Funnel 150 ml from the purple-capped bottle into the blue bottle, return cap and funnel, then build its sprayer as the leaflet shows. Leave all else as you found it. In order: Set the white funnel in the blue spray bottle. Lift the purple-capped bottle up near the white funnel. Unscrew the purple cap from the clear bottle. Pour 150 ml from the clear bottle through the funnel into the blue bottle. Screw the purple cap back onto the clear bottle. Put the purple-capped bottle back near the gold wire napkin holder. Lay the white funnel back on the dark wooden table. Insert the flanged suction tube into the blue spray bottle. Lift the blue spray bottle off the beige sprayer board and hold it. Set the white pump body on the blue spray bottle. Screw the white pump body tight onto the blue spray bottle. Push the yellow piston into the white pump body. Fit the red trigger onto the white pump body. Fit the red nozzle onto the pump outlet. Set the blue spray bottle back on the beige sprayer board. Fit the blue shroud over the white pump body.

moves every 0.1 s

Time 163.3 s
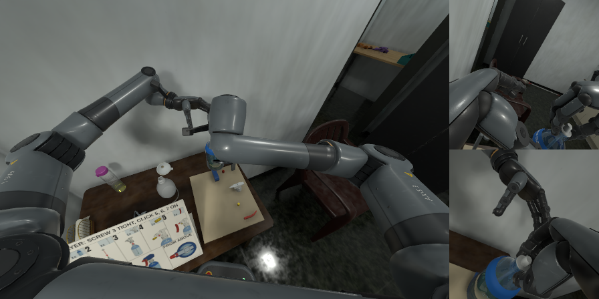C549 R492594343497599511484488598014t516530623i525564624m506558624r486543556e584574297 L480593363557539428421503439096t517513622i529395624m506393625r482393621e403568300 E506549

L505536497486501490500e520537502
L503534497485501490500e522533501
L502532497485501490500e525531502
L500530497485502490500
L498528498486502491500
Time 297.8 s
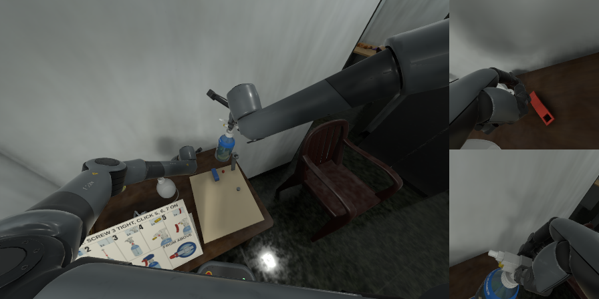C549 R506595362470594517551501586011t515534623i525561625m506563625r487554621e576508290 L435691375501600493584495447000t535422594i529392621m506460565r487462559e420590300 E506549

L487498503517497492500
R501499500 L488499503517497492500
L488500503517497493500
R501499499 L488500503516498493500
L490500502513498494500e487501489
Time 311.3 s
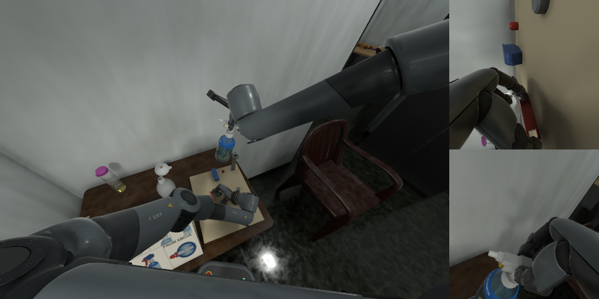C549 R507596362470594517551501586011t515534623i525560625m506563625r487554621e576508290 L485697332423561483527507404041t516493624i527415625m506455563r486458556e468608286 E506549

hold
L499502500500500500500
L500502499502500501500
L500502499502500501500
L499502499502500500500
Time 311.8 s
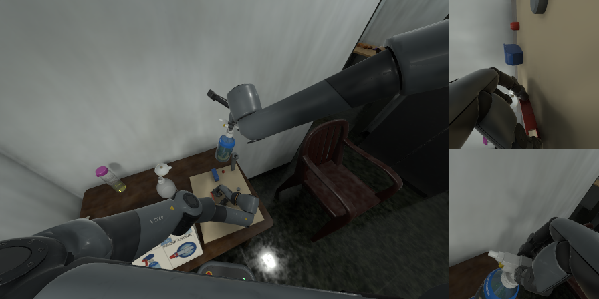C549 R507596362470594517551501586011t515534623i525560625m506563625r487554621e576508290 L485698332422561484527510404041t516493624i527415625m506455563r486458556e470609285 E506549

L499502499501500500500
hold
hold
Lt502490500i499511499
Lt501497500i500504500
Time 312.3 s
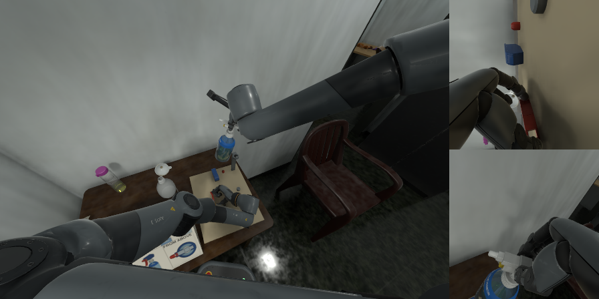C549 R507596362470594517551501586011t515534623i525560625m506563625r487554621e576508290 L485698332422560485527511404041t515493624i527415625m506455563r486458556e470609284 E506549

Lt500501500i500499500
Lt500501500
Lt500502500i500498500
L499501500t500502500i500497500
Lt501506500i501492500m500500502r500501502
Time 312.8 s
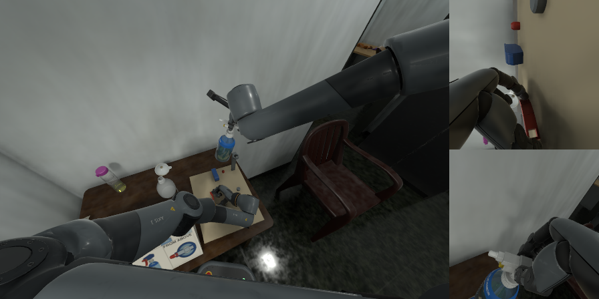C549 R507596362470594517551501586011t515534623i525560625m506563625r487554621e576508290 L485698332422561485527511404044t515495624i527414625m506455563r486458556e470609284 E506549

Lt501511500i502485499m500501506r500501505
Li502482499m500500506r500501505
Lt502509500i501491500m500500506r500501505
Lt503507499i500500501m500500506r500501505
Li500504501r500501505
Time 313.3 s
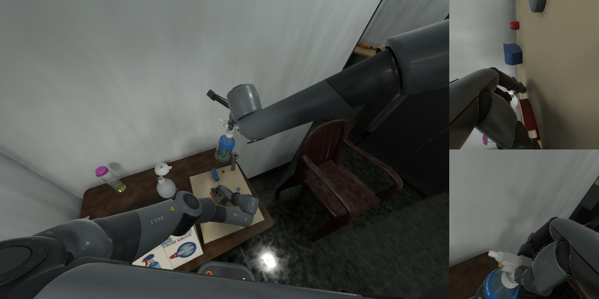C549 R507596362470594517551501586011t515534623i525560625m506563625r487554621e576508290 L485698332422561485527511404061t515506624i529399625m506456572r487460564e470609284 E506549

Lt504505499i500503500
Lt502498501i500503501
Lt502491502i500505501m500500498r500500498
Lt502486502i500508501m500500497r500500497
L501499500t502484502i500511501
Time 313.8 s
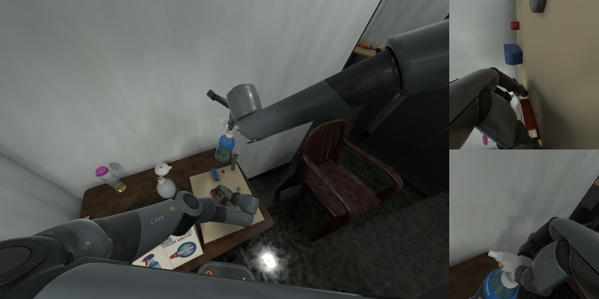C549 R507596362470594517551501586011t515534623i525560625m506563625r487554621e576508290 L485698332422561485527511404051t515499625i528407627m506456572r487460564e470609284 E506549

L504491501i500509501m500500497r500500497
L507481501t501496501i500504501m500500497r500500497
L508475502t500514498i501488498m500500504r500500504
L508476502r500500505
Rt507529487r500498499 L505485501
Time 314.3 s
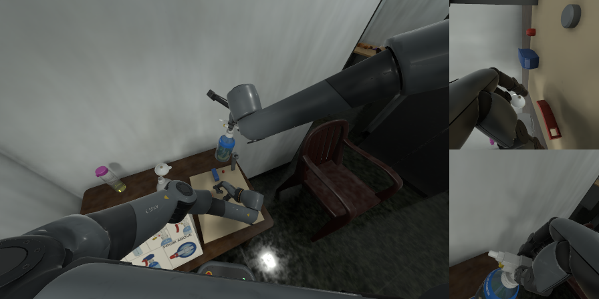C549 R507596362470594517551501586011t515534623i525560625m506563625r487554621e576508290 L489688333422561485527511404057t517504624i528403626m506456574r487460566e466605290 E506549

L502494500
hold
hold
hold
hold
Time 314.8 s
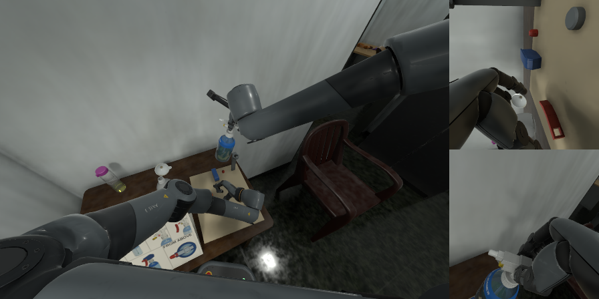C549 R507596362470594517551501586011t516534623i525561625m506563625r487553621e576508290 L489687333422561485527511404061t517506624i528401625m506456575r487460567e466605291 E506549

L500501499
L499501499
hold
hold
L500500500
